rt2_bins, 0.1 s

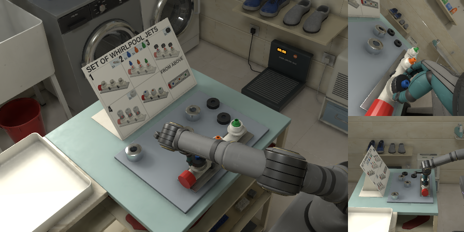R 466 92 944, 1 1 -100, -10 -99 -1, 44, tips 13 7 105, 18 64 105, 4 65 105. Base. Camera -15 642 1849, 51 -49 -70, -73 -68 -6

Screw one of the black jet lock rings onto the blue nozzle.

0 128 129 129 129 128 89 161 128 128 128 128 128 128 128 128 128 128 128 128
